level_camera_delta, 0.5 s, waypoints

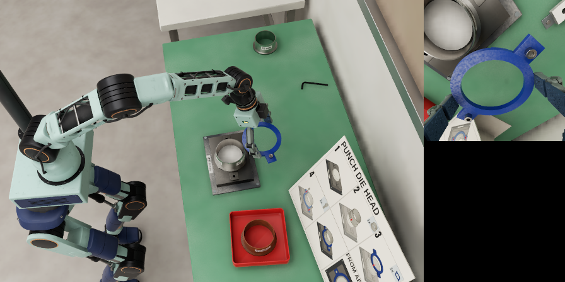R 58 1328 833, 26 96 -8, 32 -1 95, 124. Base. Camera 1446, -7 85 53, 100 8 0

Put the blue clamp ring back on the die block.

R399510482502520508487
